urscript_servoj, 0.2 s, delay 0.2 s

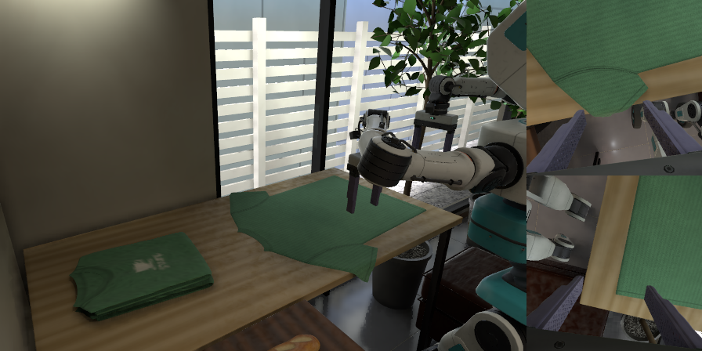R joints 114 12 -91 93 -67 93 -26, 397 5 250, 0 0 -100, 96 29 0, 95. L joints 26 102 -13 134 106 -90 48, 294 367 185, 5 0 -100, 13 -99 0, 88. Torso joints 337. Base. Camera -490 1043 658, 85 -38 -36, -40 -91 0
servoj([1.9849, 0.2150, -1.5840, 1.6220, -1.1663, 1.6252, -0.4461]) # right
rq_move(66) # right
servoj([0.4589, 1.7876, -0.2192, 2.3432, 1.8445, -1.5722, 0.8354]) # left
rq_move(79) # left
set_torso([0.337])
set_base([0.000, 0.000, 0.0000])

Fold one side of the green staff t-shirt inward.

servoj([1.9975, 0.2272, -1.6218, 1.6242, -1.1569, 1.5980, -0.1977]) # right
rq_move(78) # right
servoj([0.5434, 1.8684, -0.3898, 2.3932, 1.8141, -1.4553, 0.8397]) # left
rq_move(93) # left
set_torso([0.338])
